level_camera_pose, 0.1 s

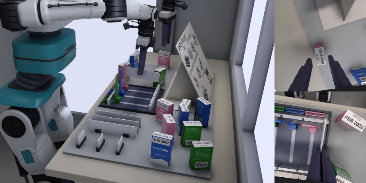R 41 535 1364, -6 100 2, 22 0 97, 2. L 170 485 1657, 0 100 0, -41 0 -91, 42. Base. Camera 632, 2 42 91, 100 -5 0
R510634591494600502522500597002 L542621664500600500459500409042 B500500500

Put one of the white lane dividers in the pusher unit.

R510635591494600501522500597000
